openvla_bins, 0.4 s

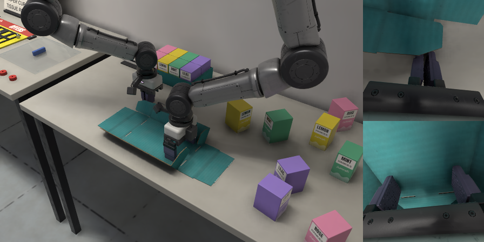R -3 79 1038, -1 79 62, 58 -50 65, 88. L -118 -76 1222, -1 79 61, -81 -36 46, 6. Base. Camera 715, 1 -79 -62

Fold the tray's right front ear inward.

128 133 132 128 128 128 240 117 137 116 128 128 128 0 128 128 128
